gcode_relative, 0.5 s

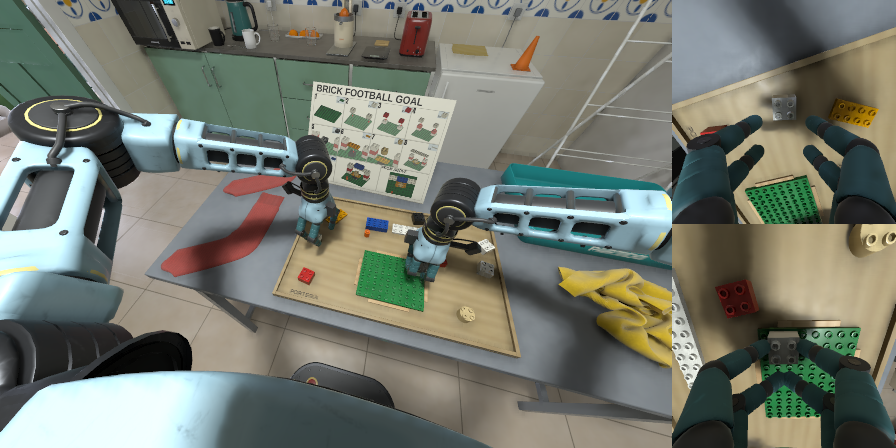R 421 -111 48, -1 1 -100, -100 0 1, 25, tips 19 -21 130, 19 20 130, -19 5 126, -19 -5 126. L 448 145 70, -1 0 -100, 95 -31 0, 44, tips 19 30 131, 19 -30 131, -19 -30 131, -19 30 131. Base. Camera 126 18 546, 59 15 -79, 24 -97 0

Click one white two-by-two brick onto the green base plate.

T1 G91 G1 X-0.4 Y0.0 Z-12.1 A0.5 B0.2 C0.5 S9.7
T2 G91 G1 X0.0 Y0.0 Z0.0 A0.0 B0.0 C0.0 S44.4
